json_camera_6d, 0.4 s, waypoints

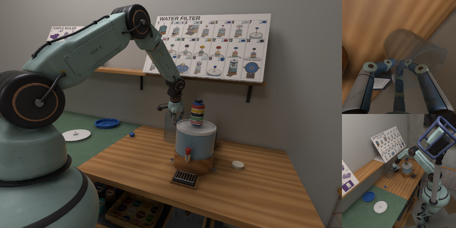R 28 39 1038, 3 75 66, 22 -65 73, 6, tips 0 -17 147, 7 5 147, -7 5 147. Base. Camera 484, 5 -96 -29
{"arm": {"position": [0.028, 0.039, 1.038], "rotation": [-0.976, -0.119, 0.182, 0.215, -0.647, 0.731], "gripper": 0.006, "thumb": [0.000, -0.017, 0.147], "index": [0.007, 0.005, 0.147], "middle": [-0.007, 0.005, 0.147]}, "base": [0.000, 0.000, 0.000]}

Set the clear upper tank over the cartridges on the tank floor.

{"arm": {"position": [0.028, 0.033, 1.035], "rotation": [-0.977, -0.119, 0.178, 0.212, -0.645, 0.734], "gripper": 0.041, "thumb": [0.000, 0.017, 0.123], "index": [-0.030, -0.017, 0.107], "middle": [0.030, -0.018, 0.107]}, "base": [0.000, 0.000, 0.000]}
